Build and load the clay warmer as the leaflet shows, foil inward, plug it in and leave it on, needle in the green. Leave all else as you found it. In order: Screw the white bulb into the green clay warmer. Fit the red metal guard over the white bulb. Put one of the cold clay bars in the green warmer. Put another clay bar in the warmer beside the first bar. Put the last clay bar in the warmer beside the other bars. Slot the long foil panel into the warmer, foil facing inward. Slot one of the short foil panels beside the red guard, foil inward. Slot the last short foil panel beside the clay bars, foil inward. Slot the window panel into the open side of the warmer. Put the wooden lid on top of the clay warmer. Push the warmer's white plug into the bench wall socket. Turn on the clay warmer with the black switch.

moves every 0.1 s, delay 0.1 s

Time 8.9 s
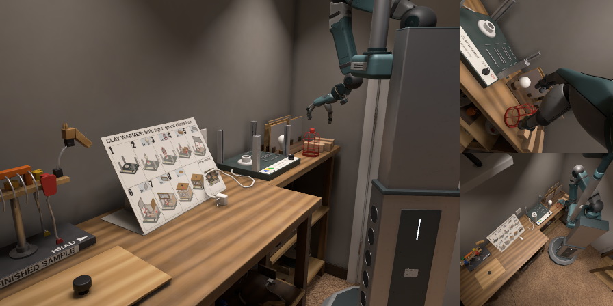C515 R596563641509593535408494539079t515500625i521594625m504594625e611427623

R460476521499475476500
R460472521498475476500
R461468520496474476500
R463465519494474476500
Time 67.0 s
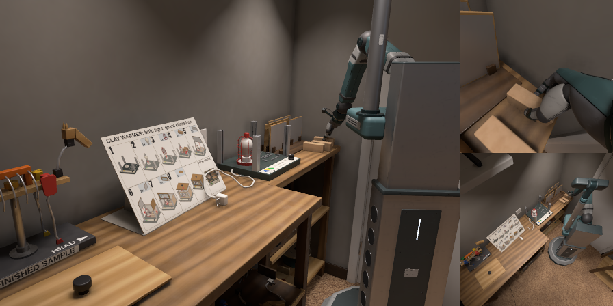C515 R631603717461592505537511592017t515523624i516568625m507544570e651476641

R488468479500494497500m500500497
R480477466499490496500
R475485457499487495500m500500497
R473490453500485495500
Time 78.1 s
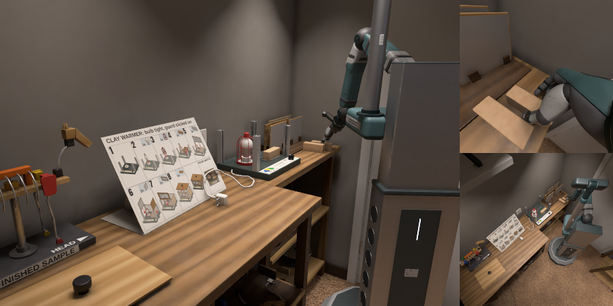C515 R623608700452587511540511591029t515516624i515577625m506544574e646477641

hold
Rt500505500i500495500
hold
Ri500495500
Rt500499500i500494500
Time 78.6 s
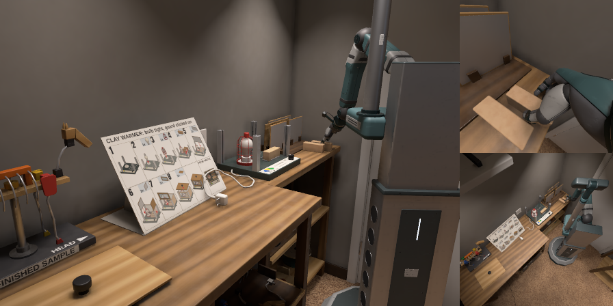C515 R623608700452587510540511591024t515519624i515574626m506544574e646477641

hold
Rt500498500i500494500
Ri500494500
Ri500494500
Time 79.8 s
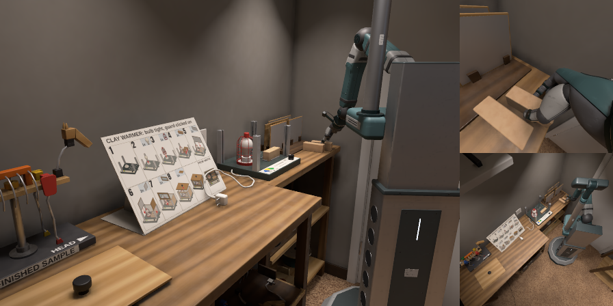C515 R623606700452587510540511591019t514520624i515565625m506544569e646474639

R495464492500496498500
R487468479500491496500m500500497
R479475465500486493500
R474483456500481491500
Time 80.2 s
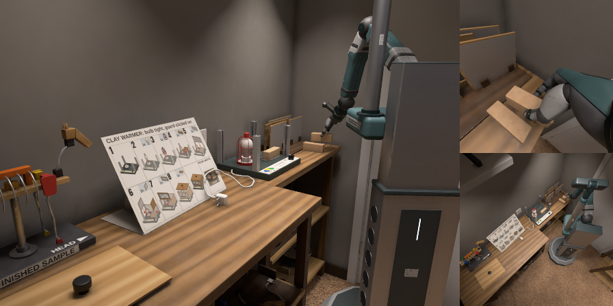C515 R620593694456589507531508595019t514520624i515565625m506544566e645462630

R471487453500479491500m500500497
R470489452500478491500
R469490451500477491500
R468490451500476491500
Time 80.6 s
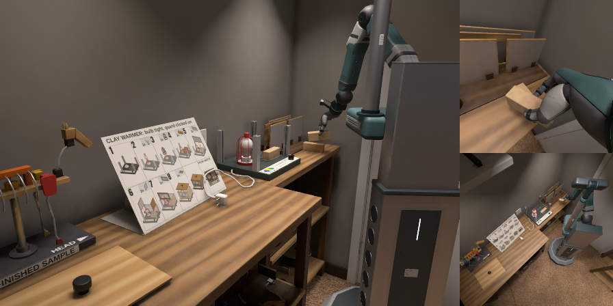C515 R609588674468595496503505600019t514520624i515565625m506544563e639454619

R468490450501475491500
R467492450501474491500
R466493450502474492500
R464495450502473493500
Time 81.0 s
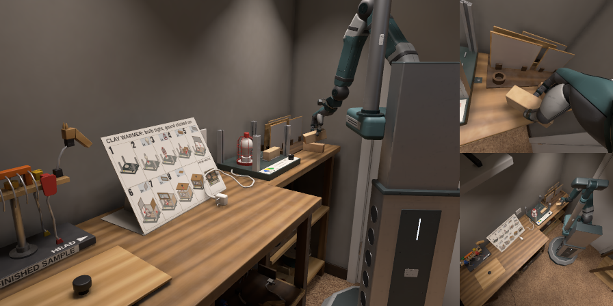C515 R598584654484598489468505595019t514520624i515565625m506544563e634448608

R463497450502473493500
R463499450502473493500
R462499451502473494500
R461499451503473494500
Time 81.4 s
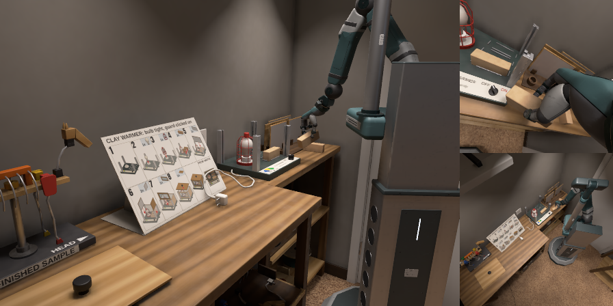C515 R584583635499599490435507576019t514520624i515565625m506544563e627446599

R460499453503473495500
R454498465503477496500t503516497m500501500
R448496481502482497500
R445494501501490498500
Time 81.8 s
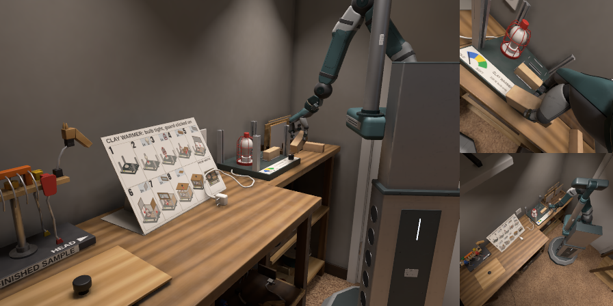C515 R567583620509599496413510549019t515520624i515565625m506545563e620448592

R447493517
R450493525
R452494528
R455497528
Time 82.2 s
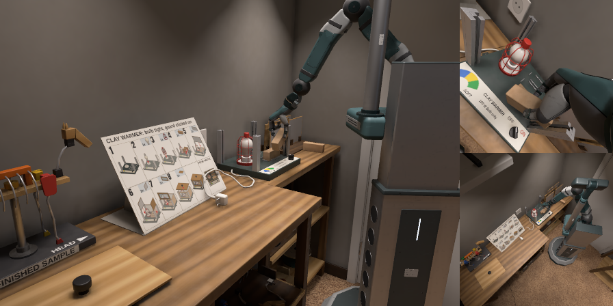C515 R546580627511599497411512544019t516520624i515565625m506545563e612455595

R460503525500501501500
R473513518
R485521510
R494519505t500516496
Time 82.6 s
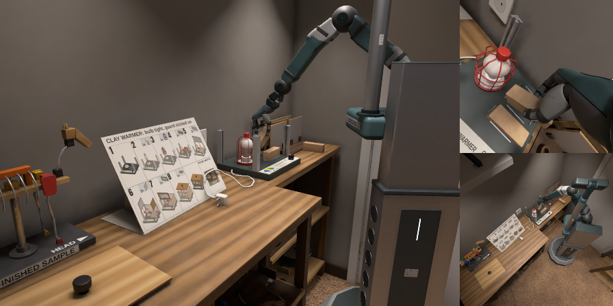C515 R532584636511599497411512545019t516520624i515565625m506545563e604464600

R497513502
R500506501
hold
hold
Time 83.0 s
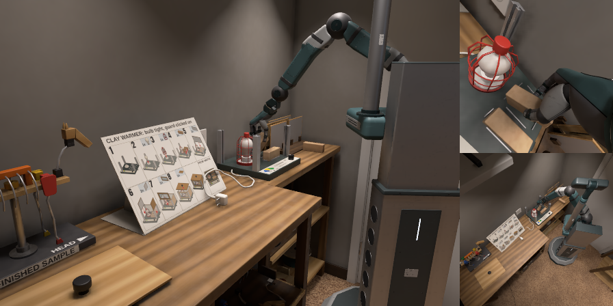C515 R530589637511599497411511545019t515521624i515565625m506545563e602467601

hold
hold
R501504500500501502500
R501509500501501503500
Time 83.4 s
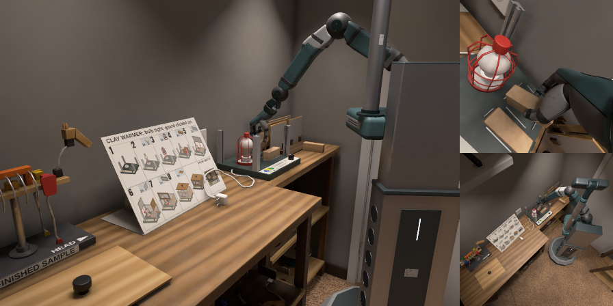C515 R530589637510599497411511545019t515521624i515565625m506545563e602467601

R502513501501501502500
R502514503501501502500
R503513505
R504511506
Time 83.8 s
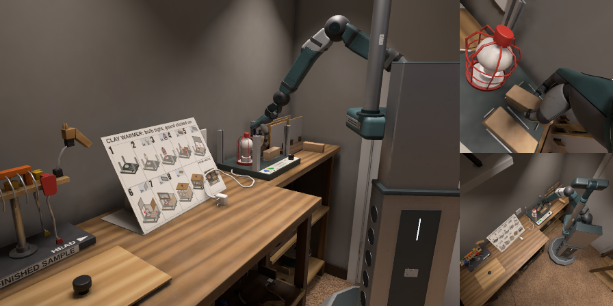C515 R531595638507600498412507547019t515521624i515565625m506545563e601470603

R504511505
R503511505501500499500
R503509504
R502506503
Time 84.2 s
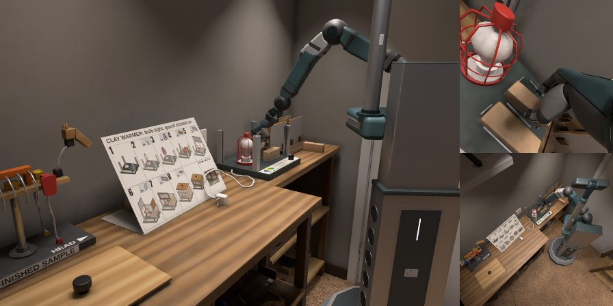C515 R532599640507600499412507547019t515521624i515565625m506545563e599473605

R501502501
hold
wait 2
R501499501500500500500t501508499i501492498
Rt499500500i500499500
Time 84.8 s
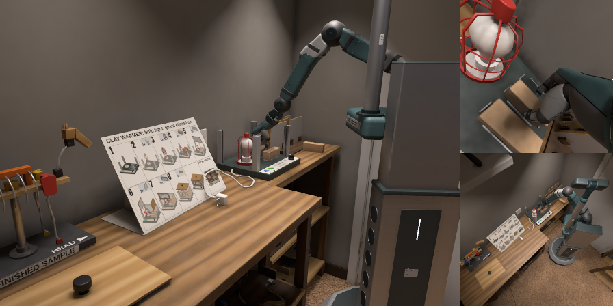C515 R532600640507600499412507547020t515520624i515565625m506545563e599474605

Rt500498500i500502500
R500498500t500496500i500504500
R500498500t500493500i500512500m500500502
R500497500t500493500m500499507
R501490500t500498500m500498507
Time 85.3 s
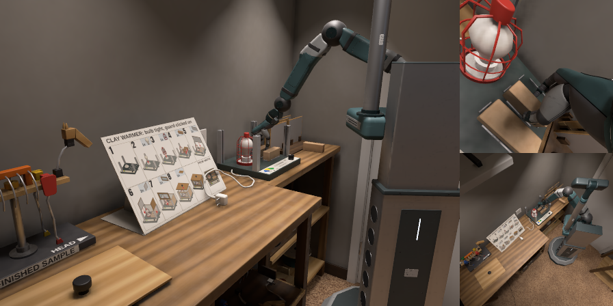C515 R532599640507600499412507547032t514513624i515575626m506545565e600473605

R501481500t500503500i500502500m500499508
R503469502500501500500m500500505
R505459504499503501500m500500504
R509452505499505501500t500501500
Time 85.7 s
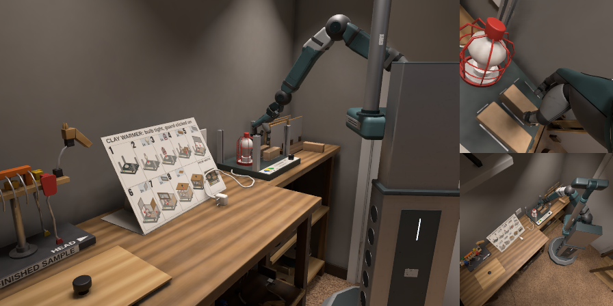C515 R533587641507600499413506549029t515516624i515577625m506543573e605465602

R512450507498506501500
R515449510498507502500
R518451512497509503500
R526459516496513503500
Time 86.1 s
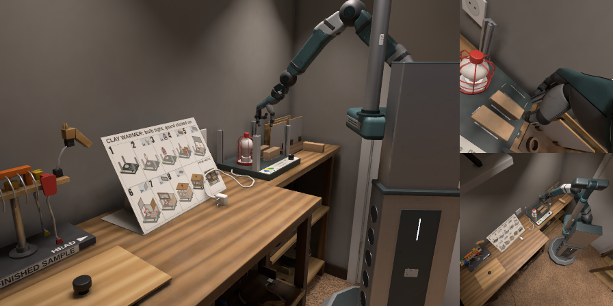C515 R539567645503600495418505558029t515516624i515577625m506543574e617452598

R535467522495518505500
R542480527495522506500
R545491530494524507500
R547498531494525507500
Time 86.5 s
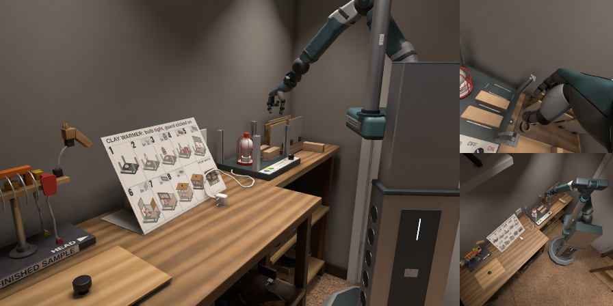C515 R555557654492599488439504579029t515516624i515577625m506543574e629445597

R549500531495525508500
R550500530495525508500
R550500531496525509500
R549502530496525509500
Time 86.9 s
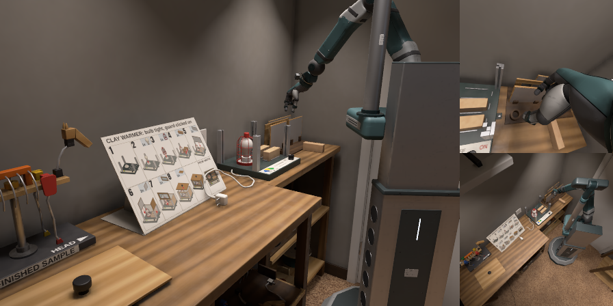C515 R574557666474596487471505595029t515516624i515577625m506543574e637442599

R548505529496524509500
R545510527497523508500
R541515525497520507500
R535521521498517506500
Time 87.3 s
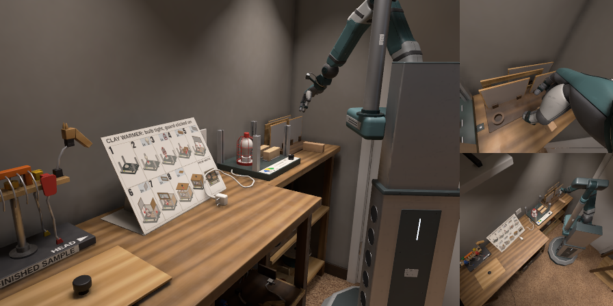C515 R591560677459591493503509600029t515516624i515577625m506543574e642443603

R529524518499514506500
R525526515499512505500
R522527512499510504500
R520528511499509503500
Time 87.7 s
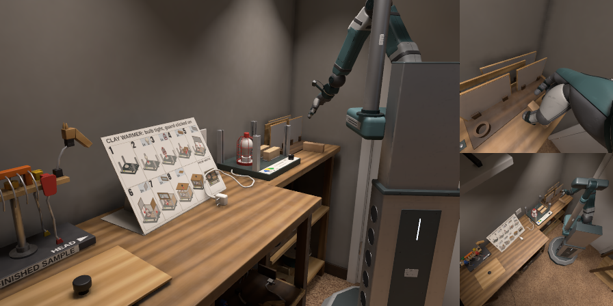C515 R601571683452588500520511597029t515516624i515577625m506543574e642448612

R519528510499509503500
R518528510500509504500
R518528510500509504500
R518528510500508504500
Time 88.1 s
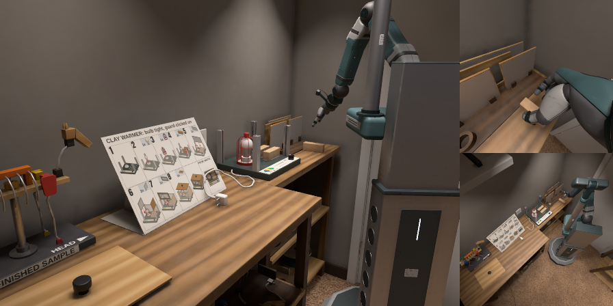C515 R608582687448585505532514594029t515516624i515577625m506543574e642455622

R517527510500508503500
R514521508500506503500
R510514505500505502500
R506506502
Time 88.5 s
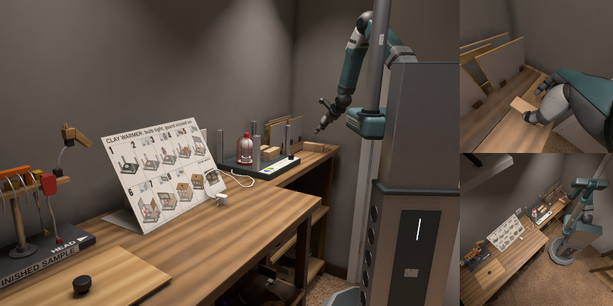C515 R613591691445583510540515590029t515516624i515577625m506543574e642462630

R503502501
hold
R500500500
hold
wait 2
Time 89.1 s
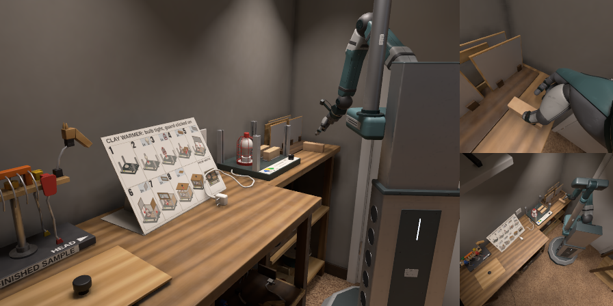C515 R614592691445583511540515590029t515516624i515577625m506543574e642463630

R499508500t500499500i500501500
R497517500
R495525501500500501500
R494527501
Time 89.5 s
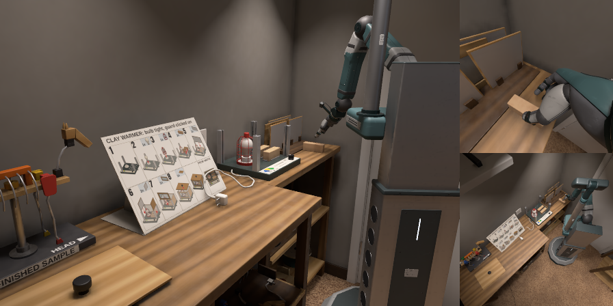C515 R612598691444582510540516590030t515515624i515578625m506543574e641468634

R495526500
R496521500500499500500
R497515500
R498509500
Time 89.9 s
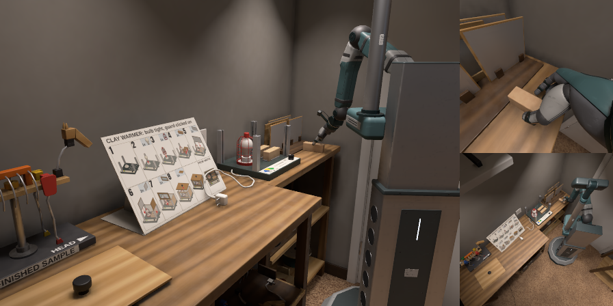C515 R610607691444582510539516591030t515515624i515578625m506543574e638476638

R499504501
hold
R501501500
hold
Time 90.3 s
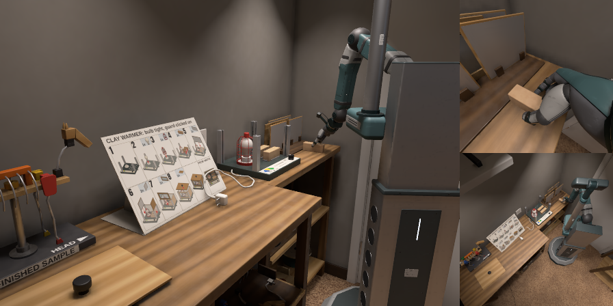C515 R610608692444582510539516591030t515515624i515578625m506543574e638477639

Rt500505500i500495500
hold
Ri500495500
Rt500504500i500494500
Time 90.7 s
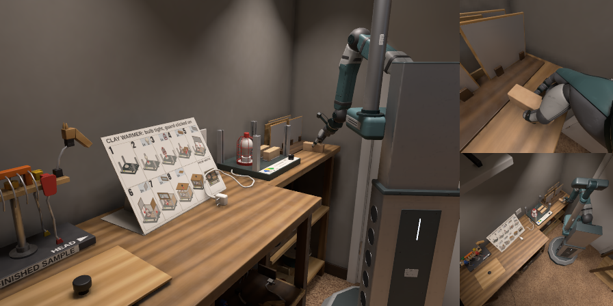C515 R610608692444582510539516591024t515519624i515573625m506543574e638477639

Rt500504500i500494500
Rt500504500i500494500
Rt500504500i500500499
Rt501505499i501494498
Rt501511498i502488497m500500497
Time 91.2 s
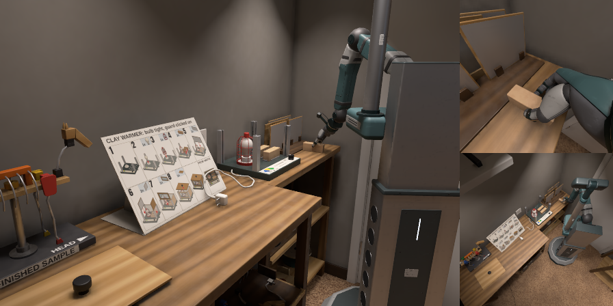C515 R610608691444582510539516591019t515523624i515570625m506543574e638477639

Rt501515496i502483496
R500498500m500500497
R500490500i502484496m500500497
R500481499m500500497
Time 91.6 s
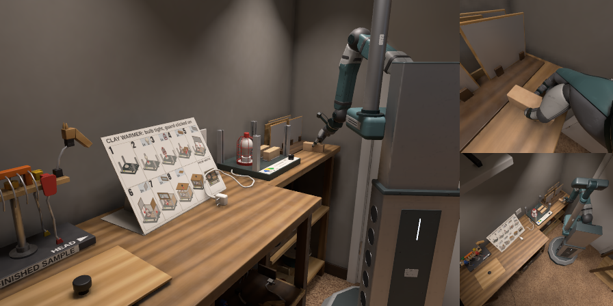C515 R610607692444582510539516591017t514524624i515568625m507543570e638476638

R499471497500499499500t502514497m500500497
R497466493500497498500
R492467482500490494500m500500497
R487472469500484490500
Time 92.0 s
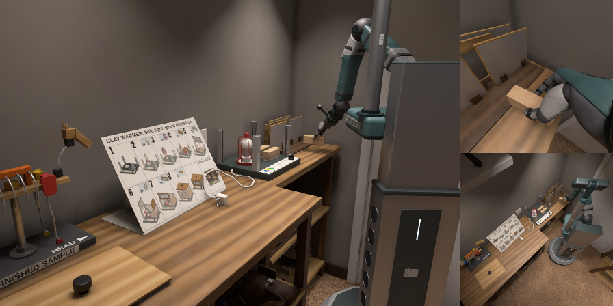C515 R609595688447584506534514593017t514524624i515568625m507543567e640464630

R482479459501479488500
R480484454501476487500t502515497m500501497
R479487453501474486500
R479488453501473487500
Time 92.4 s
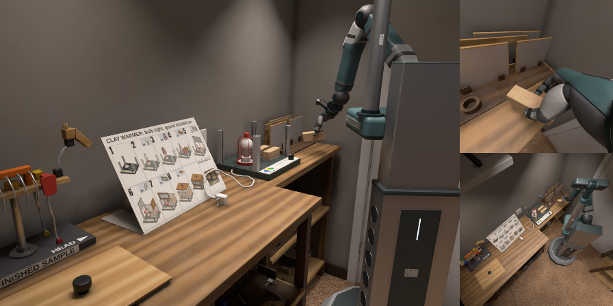C515 R603588670464593493504509600018t515523624i515568625m507544564e637454619

R478489453501473488500
R476490453501473489500
R472492454502472490500
R470494454502472491500
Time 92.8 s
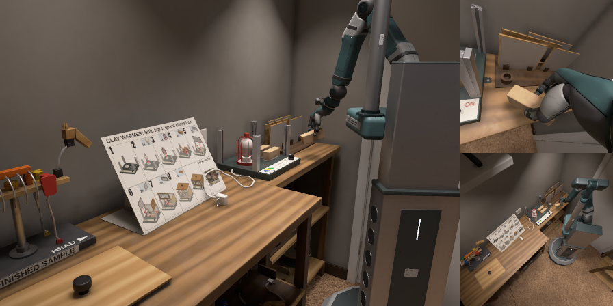C515 R594584651485598485467509594018t515524624i515568625m507544563e633448608

R467496453502472491500
R465498453502472492500
R464499453502472493500
R463500454503472494500
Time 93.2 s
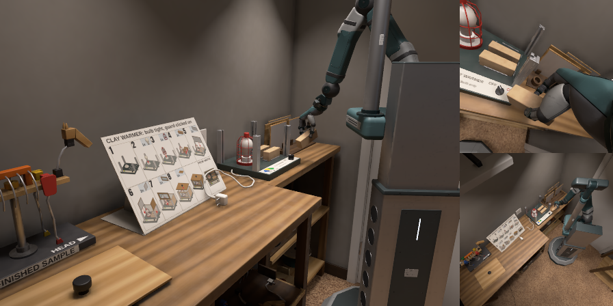C515 R582583632503599486433512574018t515524624i515568625m507544563e628446599

R461499456503473494500
R458499460503474494500
R452497477502480496500
R448496497501488498500
